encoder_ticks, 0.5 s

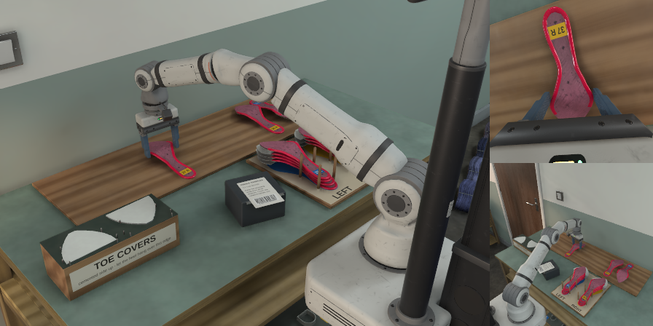R joints -12 59 50 -3 73 22, 764 143 44, -2 -5 -100, 15 99 -5, 81. Torso joints 429. Base. Camera -419 921 833, 63 -59 -51, -68 -73 1
1909,2723,2612,2018,2879,2298,81,429,0,0,2048

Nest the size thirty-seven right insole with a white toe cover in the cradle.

1902,2696,2636,2019,2875,2253,78,429,0,0,2048
